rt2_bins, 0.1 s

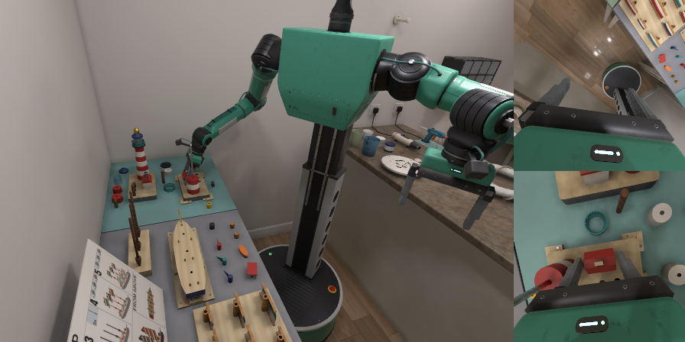R 263 -541 72, 33 -22 -92, -56 -83 0, 67. L 443 421 451, 0 0 -100, 0 -100 0, 110. Base. Camera 1039 357 782, -73 -47 -50, -57 82 7

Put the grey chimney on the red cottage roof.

0 127 129 136 128 128 128 100 128 128 128 128 128 128 0 128 128 128
